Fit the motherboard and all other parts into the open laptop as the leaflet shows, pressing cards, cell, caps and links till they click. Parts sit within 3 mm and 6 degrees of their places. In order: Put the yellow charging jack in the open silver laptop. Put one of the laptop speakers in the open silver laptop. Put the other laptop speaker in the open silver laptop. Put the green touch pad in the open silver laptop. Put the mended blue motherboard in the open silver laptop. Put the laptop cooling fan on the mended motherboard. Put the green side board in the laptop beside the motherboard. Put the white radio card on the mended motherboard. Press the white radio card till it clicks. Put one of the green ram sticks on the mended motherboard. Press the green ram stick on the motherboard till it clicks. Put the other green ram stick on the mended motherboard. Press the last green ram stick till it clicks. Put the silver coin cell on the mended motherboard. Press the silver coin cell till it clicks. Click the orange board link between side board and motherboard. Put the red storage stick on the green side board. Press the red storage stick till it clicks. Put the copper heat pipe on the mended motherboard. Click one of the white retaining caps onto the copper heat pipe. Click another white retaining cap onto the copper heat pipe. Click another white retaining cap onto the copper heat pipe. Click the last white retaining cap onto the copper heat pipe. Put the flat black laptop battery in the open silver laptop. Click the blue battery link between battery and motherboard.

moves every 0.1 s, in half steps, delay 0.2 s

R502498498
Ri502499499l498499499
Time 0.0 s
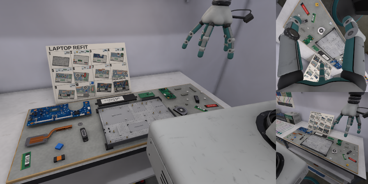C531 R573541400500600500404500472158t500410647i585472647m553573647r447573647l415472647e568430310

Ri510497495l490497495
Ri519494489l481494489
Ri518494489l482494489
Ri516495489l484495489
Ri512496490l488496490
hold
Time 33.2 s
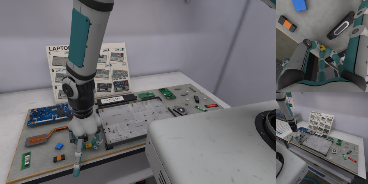C531 R463620345500600500596500527020t500482648i611464631m511515648r489515648l388463629e503466322

Rt500509496i493502506m496494497r504494497l506502505
Ri493502506l506502505
Ri494502505l506502505
Rt500508496l506502504
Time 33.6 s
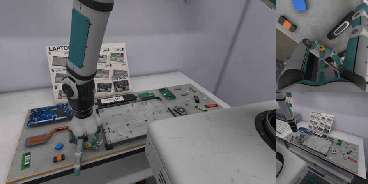C531 R462620345500600500596500527018t500483646i606466636m510514646r490514646l394465635e503466322

R502496498l506502504
R502494498l506502504
R502490498l507502504
R502484498l507502504
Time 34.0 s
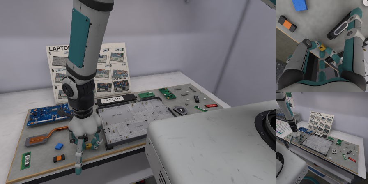C531 R463620345500600500596500527018t500483647i600468640m510514647r490514647l401468640e503466322

R502480498
R502476500l504502502
R502476500
R502478498
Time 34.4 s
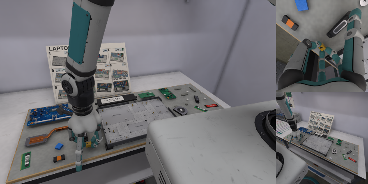C531 R463617345500600500596500527018t500483647i599468641m510514647r490514647l408470644e504464321

R502482498l502500501
R502488498
R502494498
hold
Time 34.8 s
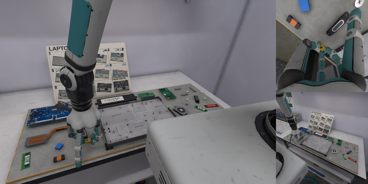C531 R463612345500600500596500527018t500483647i599468641m510514647r490514647l410471645e506461320

hold
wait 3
R512490512500498500500
R522482526500496500500
R537484547500494502500
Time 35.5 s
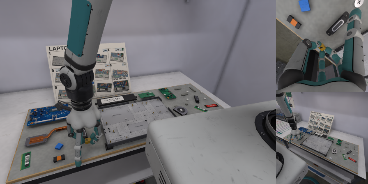C531 R463612345500600500596500527018t500483647i599468641m510514647r490514647l411471645e506461320

R548492563502492502500
R552502566502492500500
R545510556500492500500
R530516540
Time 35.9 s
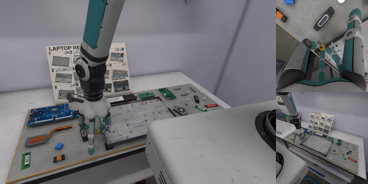C531 R471610356499600500595501531018t500483647i599468641m510514647r490514647l411471645e511459324

R518518523
R509512510
R506508501
Rr503493496
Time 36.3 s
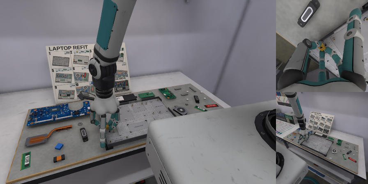C531 R476614364499600499594501534018t500483647i599468641m510514647r490514647l411471645e514461331

hold
hold
hold
hold
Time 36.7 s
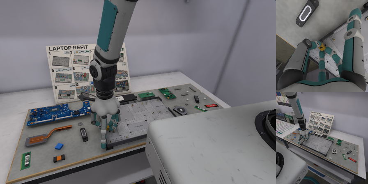C531 R476615364500600500594501534018t500483647i599468641m510514647r490514647l411471645e513462332

hold
R502500498
R500504498502502498500
R500506498
R502504498
R504504499
R502504498
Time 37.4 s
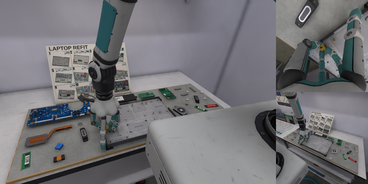C531 R476615364500600501594499533018t500483647i599468641m510514647r490514647l411471645e513463331

R502504500
R502504500
hold
Rr503495498
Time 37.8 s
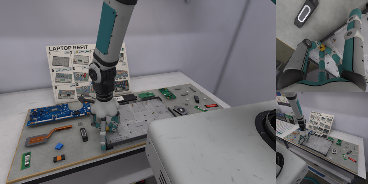C531 R476617364500600501594499533018t500483647i599468641m510514647r490514646l411471645e512464332

hold
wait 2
R502500498t500504498i501500500m498497498r502497499
Rt500499500m500499500r500499500
Rm500501500r500501500
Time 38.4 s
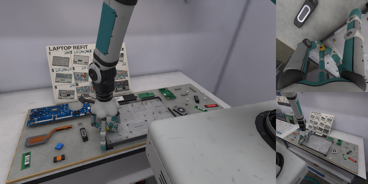C531 R476617364501600501594499533018t500483647i599468641m510514647r490513646l411471645e512464332

Rm501501500r499501500
Rt500500499i499500501r499502500
Rt500499499m501502500r498502500
Rt500497499i499500501m502503500r497504500
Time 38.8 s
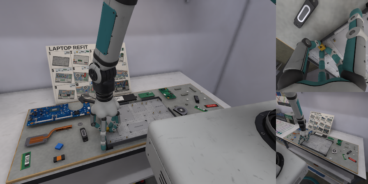C531 R476617364501600501594499533020t500480647i600468640m510515647r490513646l411471645e512464332

Rr496505501
R502498498t500498500
Rr496506502
hold
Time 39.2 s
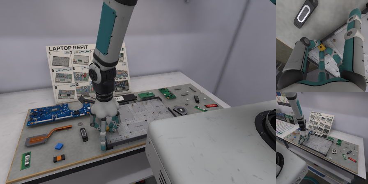C531 R476617364500600501594499533024t500478646i599468641m512517647r489514645l411471645e512464332

Ri501500500r497506502
R502496498r497506503
R502490498
R504484499t500501500
R504480499r498505503
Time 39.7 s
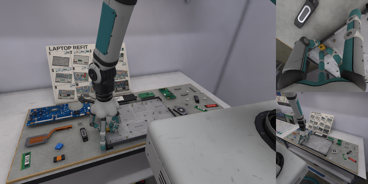C531 R476616364500600501594499533027t500477646i599468641m512518647r487516645l411471645e512464332

R502478500r499502501
R500478500i506498495r502498499l488496494
R502484498i508497494r502496498l485495491
R502490498r502497499l487496492
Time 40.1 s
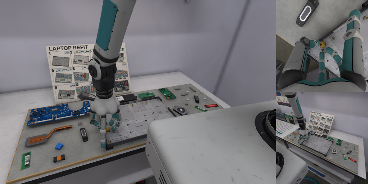C531 R476613364500600501594499533031t500478646i598468641m513518647r485522648l411471645e514461331

Ri512496490l492498494
Ri508497493l491497492
Ri507498494l491497492
Ri504499496
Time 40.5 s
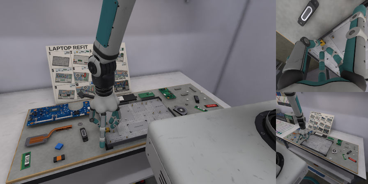C531 R476611364500600501594499533028t500478646i606466636m513518647r486518647l397466637e515460330

Ri504499496
hold
hold
R488486498500498500500t500499500m501501500
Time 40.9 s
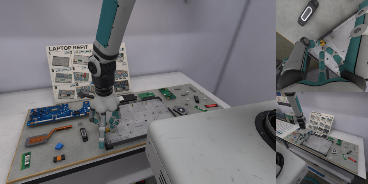C531 R476611364500600501594499533028t500478646i611464631m513518647r487518647l388463630e514460330

R472476495500494500500
R447478491498488502500
R431488488498486502500
R425496487500486500500
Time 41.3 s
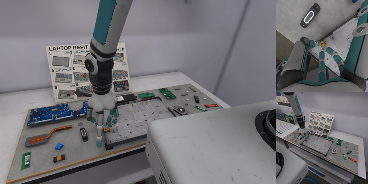C531 R473609363500600501594499535029t500478646i613464629m513518647r487518647l388463629e514459329

R435502489500488500500
R455506492
R472508495500496502500
R487506496
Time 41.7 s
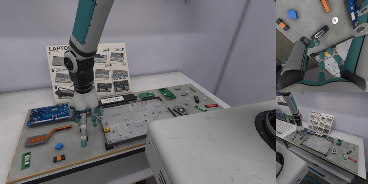C531 R458608361501600500590500544029t500477646i613464629m513519647r487518647l388463629e508463326

R496504497
R500502498
hold
hold
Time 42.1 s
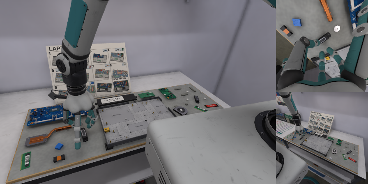C531 R454610361500600500589500546029t500477646i613464629m513519647r487518647l388463629e506466326

hold
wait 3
R502510500
R502522500
R502528500
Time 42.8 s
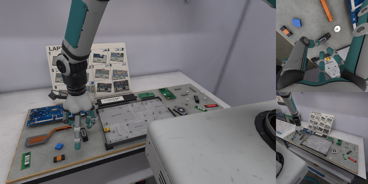C531 R454610361500600500589500546029t500477646i613464629m513519647r487518647l388463629e506466326

R502524498
R504520499
R502516498
R502512498
